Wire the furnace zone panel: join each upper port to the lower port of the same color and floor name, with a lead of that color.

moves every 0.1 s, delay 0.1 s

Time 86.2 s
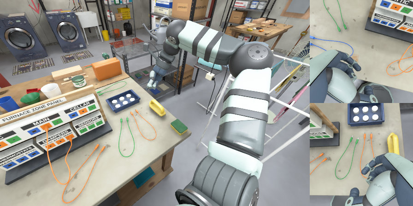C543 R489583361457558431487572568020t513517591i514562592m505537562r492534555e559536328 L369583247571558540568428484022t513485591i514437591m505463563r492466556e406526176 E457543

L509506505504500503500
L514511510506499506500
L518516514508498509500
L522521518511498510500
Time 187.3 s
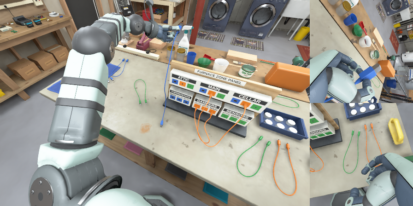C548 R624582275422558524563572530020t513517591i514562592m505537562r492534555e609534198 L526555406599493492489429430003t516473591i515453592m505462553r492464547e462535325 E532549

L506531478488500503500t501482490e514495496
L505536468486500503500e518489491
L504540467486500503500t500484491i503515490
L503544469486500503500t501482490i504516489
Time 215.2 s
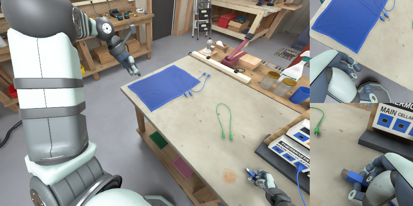C548 R611668289467582547582500557003t515527590i515548592m505537559r492534553e621576210 L482581361557557441501428431019t514483590i514438591m505464563r492466556e456515308 E532549

Rm500500497r500500498
hold
Rm500500497r500500498
hold
Rm500500498r500501498
hold
R499497500
R499494500m500501499r500501498
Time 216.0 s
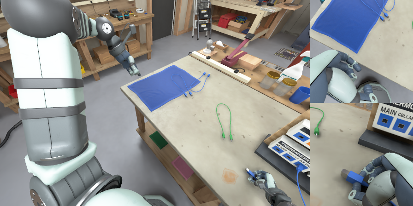C548 R611668289467582547582500557003t515527590i515548592m505537554r492535549e621576210 L482581361557557441501428431019t514483590i514438591m505464563r492466556e456515308 E532549

R499493499
R499493499
R500494499
R500494499
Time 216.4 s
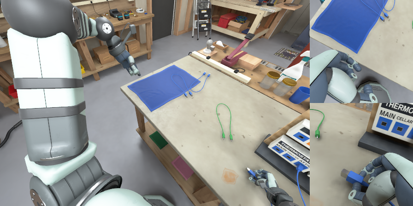C548 R611666289467582547582500557004t515527590i515548592m505538553r492535547e621574209 L482581361557557441501428431019t514483590i514438591m505464563r492466556e456515308 E532549

R499494499
R499494499
R499493499
R499493499
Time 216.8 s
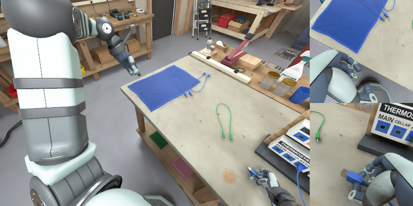C548 R611664289467582547582500557004t515527591i515548592m505538553r492535547e621573207 L482581361557557441501428431019t514483590i514438591m505464563r492466556e456515308 E532549

R499494499
R500494500
hold
hold
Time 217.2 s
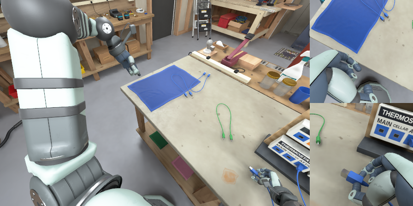C548 R611661289467582547582500557004t515527590i515548592m505538553r492535547e621571206 L482581361557557441501428431019t514483590i514438591m505464563r492466556e456515308 E532549

R499498499
R499493499t502515492i503486491r500501500
R500487499t502517491i504484490
R500481499501501502500i504484489
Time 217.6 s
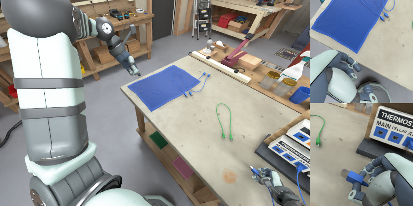C548 R611659289468582547582500557004t515527590i515548592m505538553r492536547e621570205 L482581361557557441501428431019t514483590i514438591m505464563r492466556e456515308 E532549

R499478500502502504500
R500480501502504508500t502518490
R501483502503506511500
R501488503504507513500e499501492
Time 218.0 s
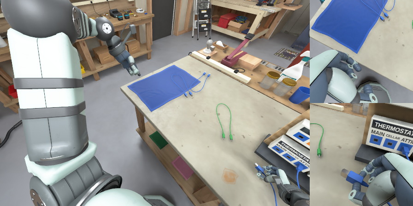C548 R611650290463578551585506553004t515527591i515548592m505538553r492536547e620567199 L482581361557557441501428430019t514483590i514438591m505464563r492466556e456515308 E532549

R501494503504508515500e500503494
R502495502504509515500
R502494502504510515500
R502492502504509516500
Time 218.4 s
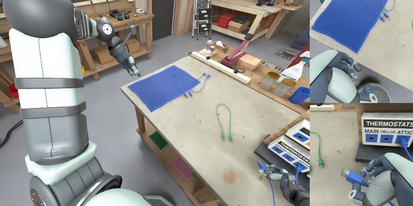C548 R612648292454565560588523542004t515527591i515548592m505538553r492536547e620568196 L482582361557557441501428431019t514483590i514438591m505464563r492466556e456515308 E532549

R502490502504509516500
R502488502503509516500
R502488502503509516500
R502488502502509515500
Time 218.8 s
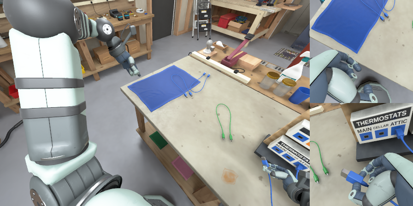C548 R613643293448549570584543532004t515527591i515548592m505538553r492536547e620569194 L482581361557557441501428431019t514483590i514438591m505464563r492466556e456515308 E532549

R502488501502509515500
R502488501502509516500
R502488501502509516500
R502487501501509516500
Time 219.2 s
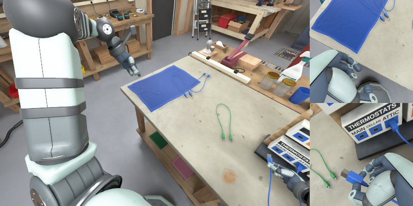C548 R614638294449535578575562522004t515527591i515548592m505538553r492536547e619568191 L482581361557557441501428431019t514483590i514438591m505464563r492466556e456515308 E532549

R502488500501509516500
R502489500501509516500
R502488500500509516500
R502488500500509516500
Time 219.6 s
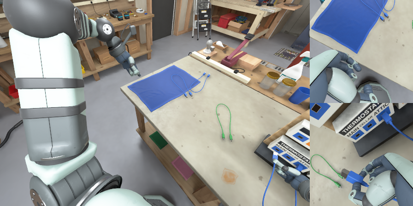C548 R615632295453522586560579513004t515527591i515548592m505538553r492536547e619568189 L482581361557557441501428431019t514483590i514438591m505464563r492466556e456515308 E532549

R502488499500509516500
R502488499500509516500
R502488499499509516500
R502489499499509516500
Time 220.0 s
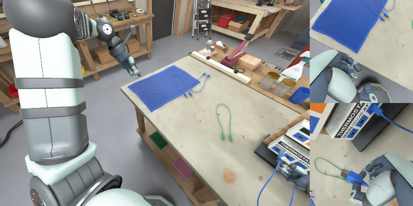C548 R617627295461512591540591505004t515527591i515548592m505538553r492536547e618568187 L482581361557557441501428431019t514483590i514438591m505464563r492466556e456515308 E532549

R502489499499509516500
R501489498499509515500
R502488498499509515500
R504489501498508514500
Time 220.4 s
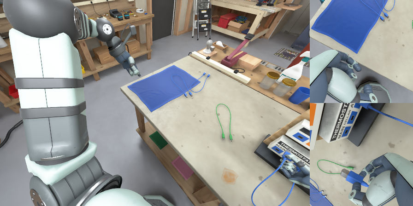C548 R618622295472506596517598499004t515527591i515548592m505538553r492536547e617568185 L482581361557557441501428431019t514483590i514438591m505464563r492466556e456515308 E532549

R508491505498507513500
R514493510499505509500
R519496514500503506500
R520497515500502503500
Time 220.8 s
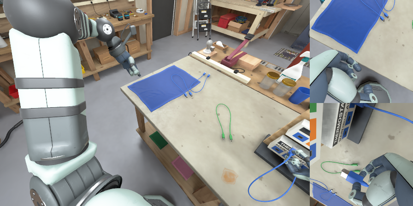C548 R624619299480504598500600496004t515527591i515548592m505538553r492536547e618566188 L483581361557557441501428430019t514483590i514438591m505464563r492466556e456515308 E532549

R518498514
R512499510
R507499505
R503499501
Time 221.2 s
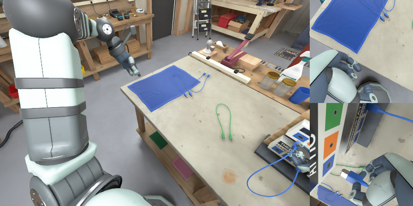C548 R631619304481504598498600496004t515527591i515548592m505538553r492536547e619563195 L482581361557557441501428431019t514483590i514438591m505464563r492466556e456515308 E532549

hold
hold
R499499500
hold
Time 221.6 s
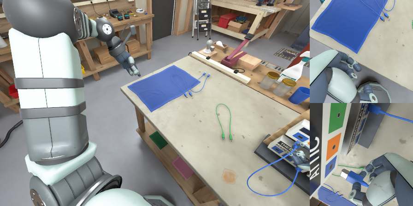C548 R631618305481504598498600496004t515527591i515548592m505538553r492536547e619563196 L482581361557557441501428430019t514483590i514438591m505464563r492466556e456515308 E532549

hold
hold
R500499500
R501499502500500499500
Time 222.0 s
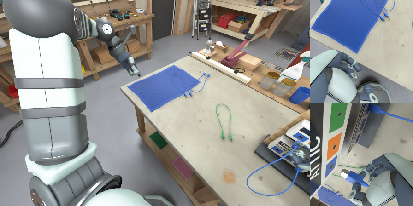C548 R631618305482504598498600496004t515527591i515548592m505538553r492536547e619563196 L482581361557557441501428431019t514483590i514438591m505464563r492466556e456515308 E532549

R502499503
R503500503
R502500503499500499500
R503499502
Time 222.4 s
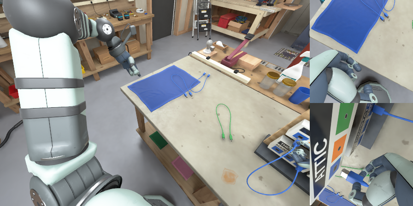C548 R633619307481504598499600496004t515527591i515548592m505538553r492536547e620562198 L482581361557557441501428431019t514483590i514438591m505464563r492466556e456515308 E532549

R503499502
R502499502
R502499501
R502499501
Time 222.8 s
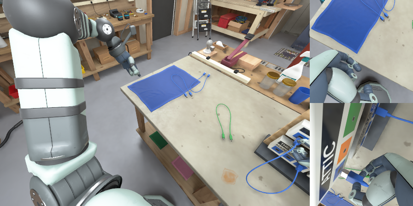C548 R634619308482505598500600495004t515527591i515548592m505538553r492536547e620562200 L482581361557557441501428431019t514483590i514438591m505464563r492466556e456515308 E532549

R501499500
R501498500
R501499501
hold
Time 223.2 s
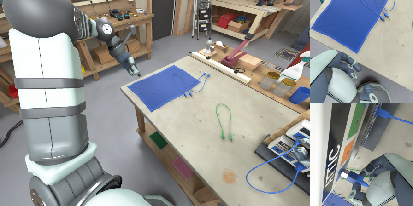C548 R635618309482505598500600495004t515527591i515548592m505538553r492536547e620562201 L482581361557557441501428431019t514483590i514438591m505464563r492466556e456515308 E532549

R501499501
R502499501
R499499499
hold
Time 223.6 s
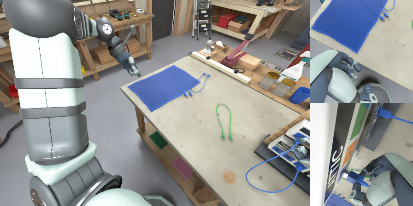C548 R636619309481505598500600495004t514527591i515548592m505538553r492536547e620562202 L482581361557557441501428430019t514483590i514438591m505464563r492466556e456515308 E532549

hold
hold
hold
hold
hold
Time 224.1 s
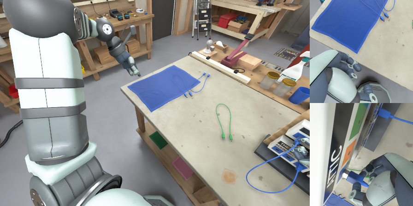C548 R636619309482505598500600495004t514527591i515548592m505538553r492536547e620562202 L482581361557557441501428431019t514483590i514438591m505464563r492466556e456515308 E532549

R499500500501499500500
R499500501
R499500501501500500500
R499499501
R499498500
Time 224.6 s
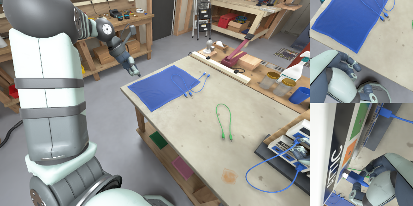C548 R636619309481504598500600496004t514527591i515548592m505538553r492536547e620562202 L482581361557557441501428430019t514483590i514438591m505464563r492466556e456515308 E532549

R500497499
R501497498
R502497498
R502498498
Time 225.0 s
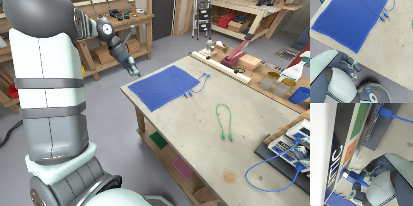C548 R636618309481504598500600496004t515527591i515548592m505538553r492536547e620562202 L482581361557557441501428430019t514483590i514438591m505464563r492466556e456515308 E532549

R502500499
R501501500
R500502500
R500502501
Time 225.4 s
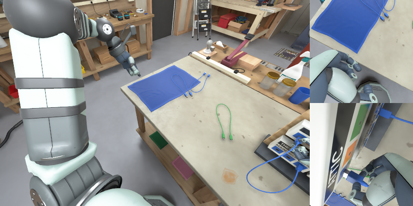C548 R636618309481504598500600496004t515527591i515548592m505538553r492536547e620562202 L483581361557557441501428430019t514483590i514438591m505464563r492466556e456515308 E532549

R499501501
R499498500
R500497499
hold
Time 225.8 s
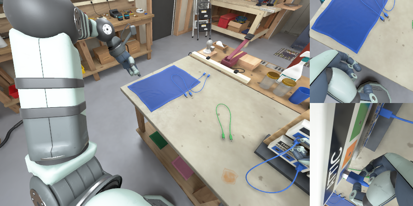C548 R636619309481504598500600496003t514527591i515548592m505538553r492536547e620562202 L482581361557557441501428431019t514483590i514438591m505464563r492466556e456515308 E532549

R500498500
hold
hold
hold
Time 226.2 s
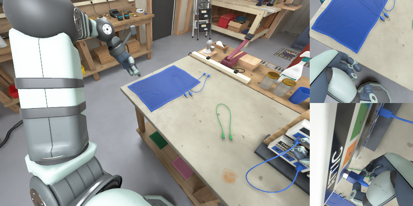C548 R636619309481504598500600496004t514527591i515548592m505538553r492536547e620562202 L482581361557557441501428431019t514483590i514438591m505464563r492466556e456515308 E532549

R501499500
R502498501
R503498502
R504498503500501499500
R499499499500500500500
hold
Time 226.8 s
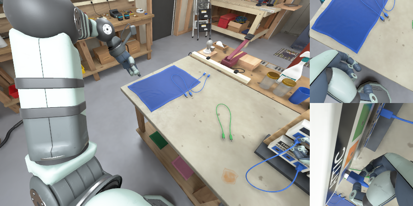C548 R637619310481504598500600496004t514527591i515548592m505538553r492536547e620562203 L483581361557557441501428430019t514483590i514438591m505464563r492466556e457515308 E532549

hold
hold
hold
hold
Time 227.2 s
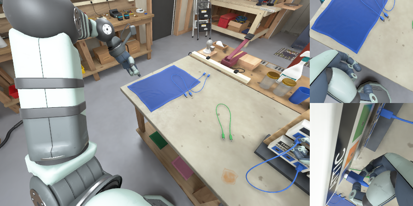C548 R636619309481504598500600496004t515527591i515548592m505538553r492536547e620562202 L482581361557557441501428431019t514483590i514438591m505464563r492466556e456515308 E532549

hold
hold
R500499500500500499500t504525483i506477481
R502499502t504527480i506475477
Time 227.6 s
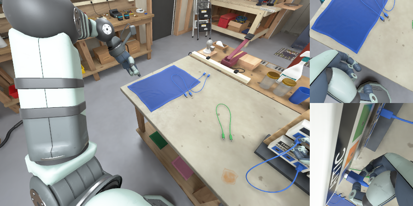C548 R636619309481504598500600496004t515527591i515548592m505538553r492536547e620562202 L482581361557557441501428431019t514483590i514438591m505464563r492466556e456515308 E532549

R505498503499501500500t505528479i507474476
R506497504498501501500
R506497504498501502500t505528479
R505498502498501503500
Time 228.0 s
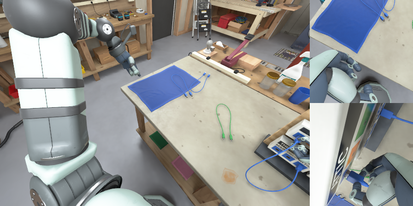C548 R637618311481506598499600494003t514528591i515548593m505538553r492536547e621561205 L483581361557557441501428430019t514483590i514438591m505464563r492466556e457515309 E532549

R505497502498501503500
R506497503498501503500
R506496503498501503500
hold
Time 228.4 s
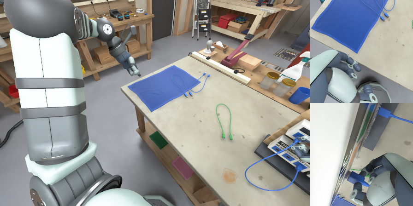C548 R638619311481509598494599490003t513528591i515549593m505538553r492536547e621560207 L483581362557557441501428430019t514483590i514438591m505464563r492466556e457515309 E532549

R506496504500500500500i507473474
hold
hold
R505496501
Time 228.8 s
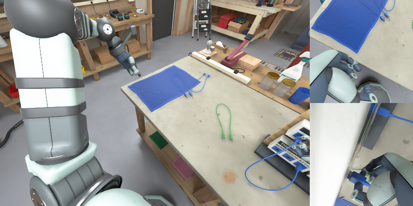C548 R638618312481510598492599488002t512529590i515550593m505538553r492536547e620560208 L483581362557557441501428430019t514483590i514438591m505464563r492466556e457515309 E532549

R505496501
R505497501
R505498501t507525481i507472473
hold
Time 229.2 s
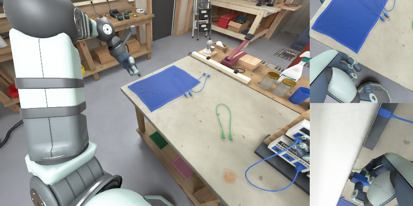C548 R639618312480510598492599488002t512530590i515550593m505538553r492536547e620560208 L483581361557557441501428430019t514483590i514438591m505464563r492466556e457515308 E532549

hold
hold
R506498501
R507498501501500499500
R508498501501499499500
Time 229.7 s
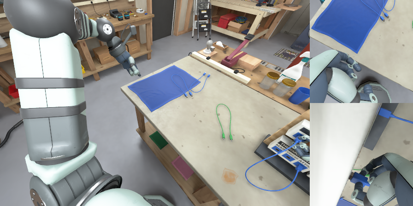C548 R639618312480510597492599488002t512530590i515550593m505538553r492536547e621560209 L483581361557557441501428430019t514483590i514438591m505464563r492466556e457515309 E532549

R509498500501498499500
R509498500
R509498500501499499500
R510498500501499499500
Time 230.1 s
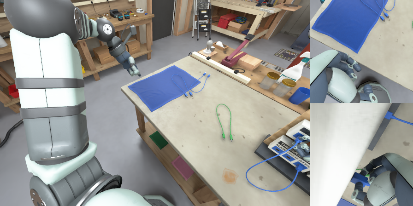C548 R640618312477510597493599488002t512530590i515550593m505538553r492536547e621560210 L483581362557557441501428430019t514483590i514438591m505464563r492466556e457515309 E532549

hold
Rt509525482i508472473
R505498501
hold
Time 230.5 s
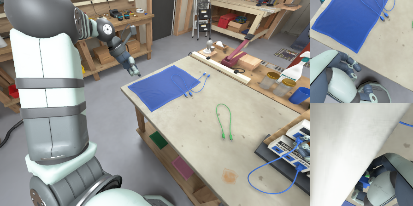C548 R640618311476510597493599488002t511530590i515550593m505538553r492536547e620560210 L483582361557557441501428431019t514483590i514438591m505464563r492466556e457515308 E532549

hold
hold
R502499500
hold
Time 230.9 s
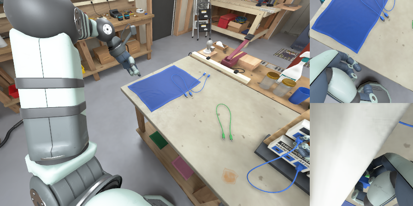C548 R640618312476510597493599488002t511530590i515550593m505538553r492536547e621560210 L483581361557557441501428430019t514483590i514438591m505464563r492466556e457515309 E532549

hold
R501499500t507520487i506476481
Rt503507497i502490495
Rt500499500i500501500
hold
